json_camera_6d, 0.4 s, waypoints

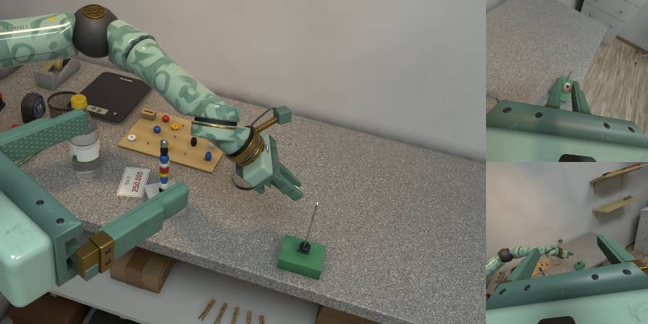R -98 -2 378, 62 -39 68, 76 50 -41, 110. L 95 49 887, 67 56 49, 3 65 -76, 18. Base. Camera 1699, 11 -76 -64
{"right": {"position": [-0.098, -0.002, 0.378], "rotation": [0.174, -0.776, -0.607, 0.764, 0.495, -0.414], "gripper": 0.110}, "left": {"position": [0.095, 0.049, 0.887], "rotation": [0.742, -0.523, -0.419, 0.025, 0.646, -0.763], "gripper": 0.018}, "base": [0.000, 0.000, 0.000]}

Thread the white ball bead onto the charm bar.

{"right": {"position": [-0.098, -0.002, 0.378], "rotation": [0.172, -0.775, -0.608, 0.765, 0.494, -0.413], "gripper": 0.110}, "left": {"position": [0.107, 0.056, 0.881], "rotation": [0.741, -0.524, -0.420, 0.026, 0.647, -0.762], "gripper": 0.012}, "base": [0.000, 0.000, -0.001]}
